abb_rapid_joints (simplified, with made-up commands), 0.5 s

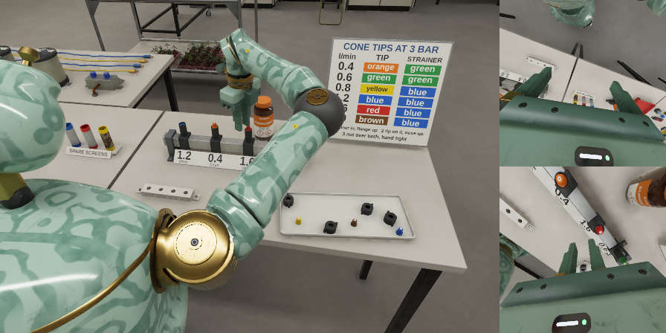R joints 122 42 -103 83 -111 114 -52, 553 -264 167, 0 1 -100, 81 -58 -1, 22. L joints 156 41 -89 111 -87 137 -153, 291 166 372, 1 0 -100, 0 100 0, 110. Torso joints 282. Base. Camera -195 -344 674, 75 6 -66, 5 -100 -4
T_ROB_R: MoveAbsJ [121.9,41.9,-103.4,83.4,-111.2,114.1,-52.0], v10, fine, tool0;
T_ROB_R: g_MoveTo 22.0;
T_ROB_L: MoveAbsJ [155.8,41.1,-89.1,110.7,-87.4,137.2,-153.0], v10, fine, tool0;
T_ROB_L: g_MoveTo 110.0;
Set_torso [282.4];
Set_base [0.0,0.0,0.0];

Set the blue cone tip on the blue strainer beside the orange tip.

T_ROB_R: MoveAbsJ [127.8,64.8,-108.0,97.3,-117.2,118.7,-48.6], v300, fine, tool0;
